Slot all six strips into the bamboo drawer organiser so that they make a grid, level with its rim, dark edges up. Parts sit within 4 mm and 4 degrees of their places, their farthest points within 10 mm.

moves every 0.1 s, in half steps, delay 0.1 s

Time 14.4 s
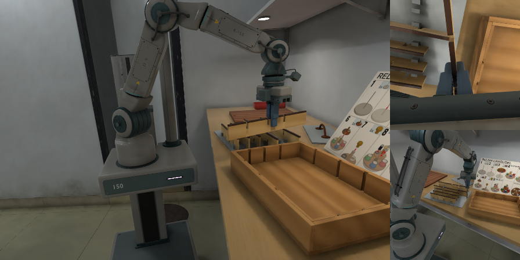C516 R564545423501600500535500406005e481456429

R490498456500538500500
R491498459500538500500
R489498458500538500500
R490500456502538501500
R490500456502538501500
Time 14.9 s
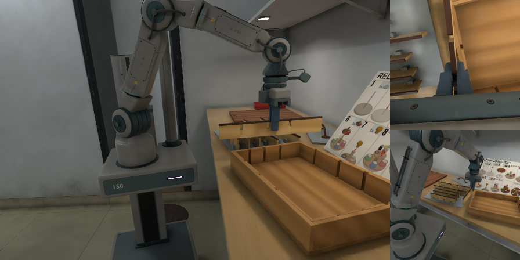C516 R561545412501600501500501400005e480455427

R490500456499538502500
R489498458499538502500
R489500458500538500500
R489500458502538501500
R490500456502538501500
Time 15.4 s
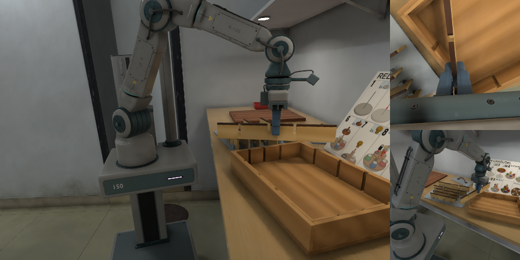C516 R558545400501600501465501406005e480456425

R490500456500538500500
R489500458500538500500
R489500458502538501500
R490500456501538503500
R490500456499538502500
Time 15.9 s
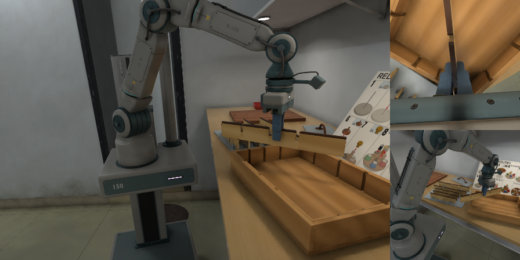C516 R555546388500600502434501425005e480457422

R491500459500540500500
R489502458500540500500
R490502456502538501500
R490502456502538501500
R490502456502538501500
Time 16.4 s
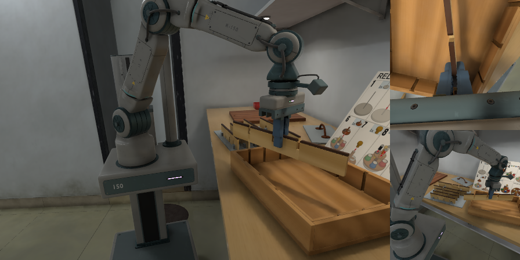C516 R553546377500600502412502453005e482459419

R488504452499538502500
R486506447499534502500
R488506448500526500500
R489504453500516500500
R494502472
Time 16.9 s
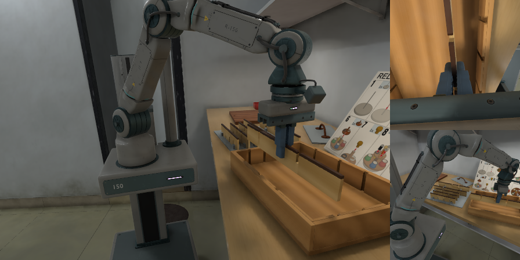C516 R550547365500600503403501477005e483462415

hold
hold
hold
hold
R498510503
R497522508502500501500
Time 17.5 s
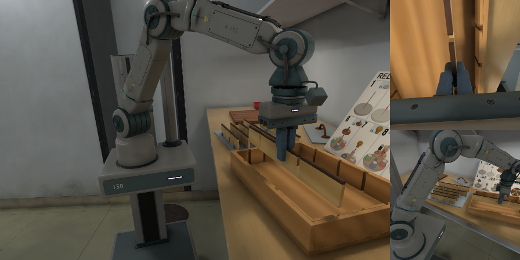C516 R549548363500600502402501478005e484463413

R498526506
R501522503
R499514497
R500508496498500499500
R499508497497500498500
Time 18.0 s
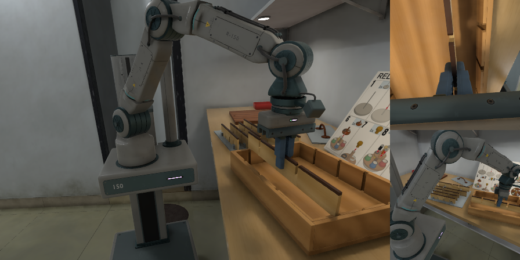C516 R549553363500600503402500478005e485464412

R500514500494500498500
R499526502494500498500
R501536503
R499538502
R499536502
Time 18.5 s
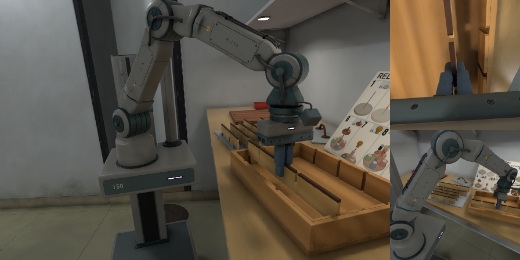C516 R549560364501600499402501478005e486464412

R500528500
R500520500
R500514500
R497508501
R499506502
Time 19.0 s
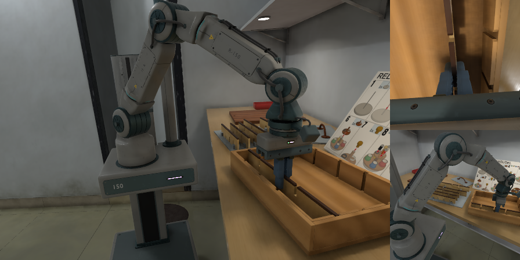C516 R549565363501600499402501478005e487466411

hold
R500506500
hold
R500508500502500501516
hold
R500506500
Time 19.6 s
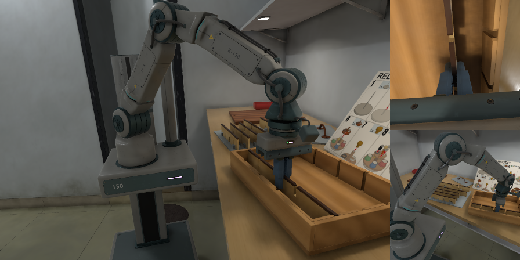C516 R549566364501600499402500478021e488466411

hold
R498494499
R500476500
R501454503
R498438515
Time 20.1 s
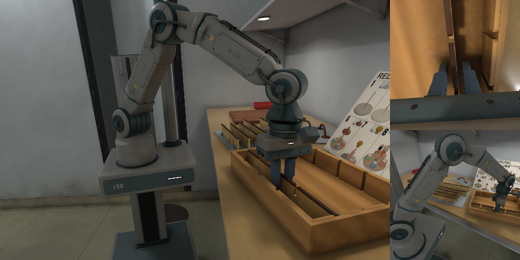C516 R549563363501600499402501478021e486465412

R497436531
R497444562
R496460589500502500500
R493478604
R493490609500502500500
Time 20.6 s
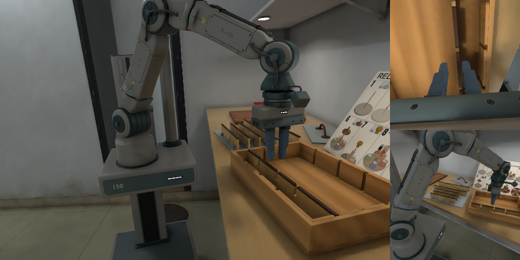C516 R548550379501600499402501479021e479456424

R493496609502504501500
R492498611
R493500609
R494500612500502500500
R495500610
